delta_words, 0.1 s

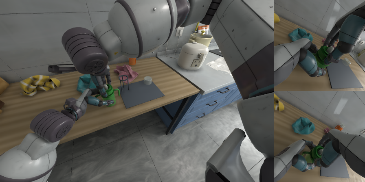R -160 312 345, 2 100 0, -15 0 99, 57, tips 21 18 153, 30 96 154, 5 95 154. L -164 378 347, 74 48 47, 53 0 -85, 60, tips 22 -14 153, 30 -93 154, 7 -94 154. Base. Camera 428, 0 69 72, 100 0 0

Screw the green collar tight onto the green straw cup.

R right 0 cw 12 close 15t501525496i500484497m500491498 L down 1 tipaway 0 close 15t501457490i500525494m500516495 B500500500
